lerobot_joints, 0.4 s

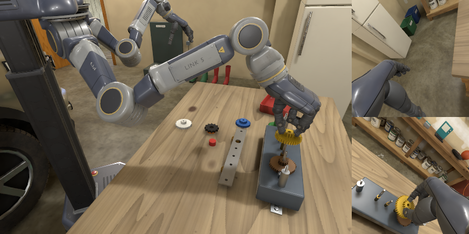R joints 66 70 -45 63 35 -79 19, 533 -624 135, 2 -2 -100, 74 -67 3, 6, tips 15 32 125, 15 62 125, 7 44 64, -10 41 58, -21 40 52. L joints -47 69 51 99 -49 -98 -28, 542 133 186, 0 0 -100, -100 0 0, 96, tips 15 12 123, 21 -106 124, 4 -106 125, -13 -107 122, -28 -104 102. Torso joints 536. Base. Camera 174 -912 429, 25 81 -53, 95 -32 -5
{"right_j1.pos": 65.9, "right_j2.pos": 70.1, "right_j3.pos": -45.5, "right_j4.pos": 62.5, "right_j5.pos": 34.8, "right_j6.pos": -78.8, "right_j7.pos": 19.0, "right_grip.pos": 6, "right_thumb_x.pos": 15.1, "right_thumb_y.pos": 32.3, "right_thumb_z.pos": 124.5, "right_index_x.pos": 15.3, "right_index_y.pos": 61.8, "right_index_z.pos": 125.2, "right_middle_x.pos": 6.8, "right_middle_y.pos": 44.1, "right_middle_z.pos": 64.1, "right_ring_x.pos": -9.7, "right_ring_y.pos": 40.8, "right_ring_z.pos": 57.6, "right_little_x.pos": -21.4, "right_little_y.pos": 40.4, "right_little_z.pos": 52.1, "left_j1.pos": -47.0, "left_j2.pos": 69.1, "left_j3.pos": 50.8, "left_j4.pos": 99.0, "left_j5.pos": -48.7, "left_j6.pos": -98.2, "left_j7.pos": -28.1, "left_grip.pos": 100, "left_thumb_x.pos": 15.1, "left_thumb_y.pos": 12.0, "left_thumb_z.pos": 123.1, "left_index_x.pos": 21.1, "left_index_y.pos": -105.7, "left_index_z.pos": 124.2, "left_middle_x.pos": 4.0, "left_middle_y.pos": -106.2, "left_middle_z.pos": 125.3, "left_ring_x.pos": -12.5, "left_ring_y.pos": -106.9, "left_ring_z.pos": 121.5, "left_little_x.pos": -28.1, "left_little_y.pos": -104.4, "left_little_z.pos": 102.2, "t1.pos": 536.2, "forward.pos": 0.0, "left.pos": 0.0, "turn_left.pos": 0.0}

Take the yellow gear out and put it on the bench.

{"right_j1.pos": 72.0, "right_j2.pos": 73.2, "right_j3.pos": -43.4, "right_j4.pos": 61.1, "right_j5.pos": 39.8, "right_j6.pos": -80.2, "right_j7.pos": 11.8, "right_grip.pos": 0, "right_thumb_x.pos": 16.1, "right_thumb_y.pos": 42.6, "right_thumb_z.pos": 121.8, "right_index_x.pos": 16.6, "right_index_y.pos": 52.3, "right_index_z.pos": 122.3, "right_middle_x.pos": 6.8, "right_middle_y.pos": 45.1, "right_middle_z.pos": 62.6, "right_ring_x.pos": -10.6, "right_ring_y.pos": 42.3, "right_ring_z.pos": 56.0, "right_little_x.pos": -21.6, "right_little_y.pos": 42.1, "right_little_z.pos": 50.6, "left_j1.pos": -47.0, "left_j2.pos": 69.1, "left_j3.pos": 50.8, "left_j4.pos": 99.0, "left_j5.pos": -48.7, "left_j6.pos": -98.2, "left_j7.pos": -28.1, "left_grip.pos": 100, "left_thumb_x.pos": 15.1, "left_thumb_y.pos": 12.0, "left_thumb_z.pos": 123.1, "left_index_x.pos": 21.1, "left_index_y.pos": -105.7, "left_index_z.pos": 124.2, "left_middle_x.pos": 4.0, "left_middle_y.pos": -106.2, "left_middle_z.pos": 125.3, "left_ring_x.pos": -12.5, "left_ring_y.pos": -106.9, "left_ring_z.pos": 121.5, "left_little_x.pos": -28.1, "left_little_y.pos": -104.4, "left_little_z.pos": 102.2, "t1.pos": 536.0, "forward.pos": -0.1, "left.pos": 0.2, "turn_left.pos": 0.0}
